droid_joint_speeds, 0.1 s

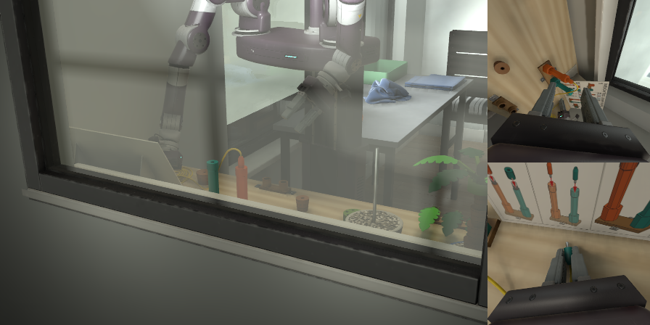R joints 8 74 65 27 -58 -29 -160, 499 -160 23, 51 34 -79, 55 -84 -1, 16. L joints 43 25 53 124 -50 -60 -112, 335 242 281, 69 -26 -67, 63 -23 74, 49. Torso joints 982. Base. Camera 1567 1337 766, -65 -68 -34, -72 70 -3

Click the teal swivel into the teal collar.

[0.07, -0.42, 0.15, 0.35, -0.02, -0.16, 0.32, 0.92, 0.00, 0.00, 0.00, 0.00, 0.00, 0.00, -0.01, 0.48, 0.000, 0.000, 0.000, 0.00]
